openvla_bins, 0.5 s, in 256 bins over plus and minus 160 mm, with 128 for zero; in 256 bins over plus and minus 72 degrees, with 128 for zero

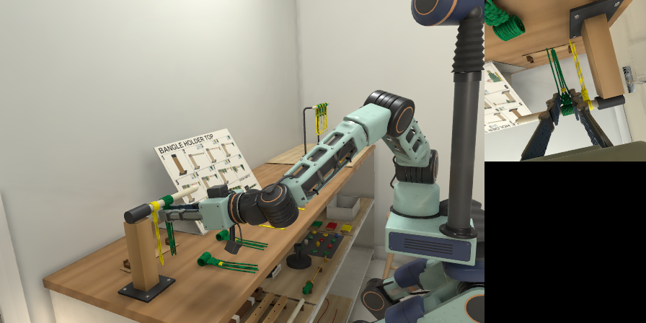R -167 121 818, -84 13 52, -49 22 -85, 24. Base. Camera 423, -8 -97 -21

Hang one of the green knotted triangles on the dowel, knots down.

123 130 120 128 128 128 1 128 128 128
